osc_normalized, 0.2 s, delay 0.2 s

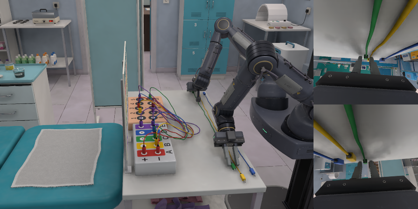R 406 -451 19, 1 -82 -57, 100 1 0, 22. L 399 276 19, 1 82 -57, -100 2 0, 22. Base. Camera 765 1123 672, -8 -90 -43, -100 8 1

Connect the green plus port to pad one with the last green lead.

[-0.002, 0.001, -0.002, 0.000, 0.000, 0.000, 1.00, -0.003, -0.001, -0.001, -0.008, -0.011, 0.002, 1.00, 0.000, 0.000, 0.000]
